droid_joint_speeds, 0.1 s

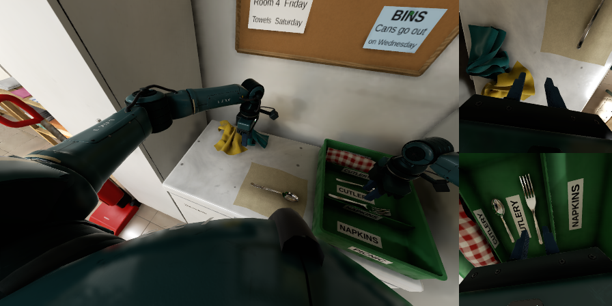R joints 63 56 -76 88 75 -81 -54, 485 -343 93, 1 -1 -100, -100 9 -1, 28. L joints 77 16 -86 60 -100 84 -53, 574 102 124, -1 -1 -100, -99 12 0, 40. Torso joints 506. Base. Camera 103 24 581, 62 20 -75, 31 -95 0

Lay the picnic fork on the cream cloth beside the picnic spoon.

[-0.13, -0.07, -0.03, -0.18, -0.05, 0.17, -0.13, 0.74, 0.00, -0.01, 0.00, -0.01, 0.00, 0.00, 0.00, 0.64, 0.000, 0.000, 0.000, 0.00]
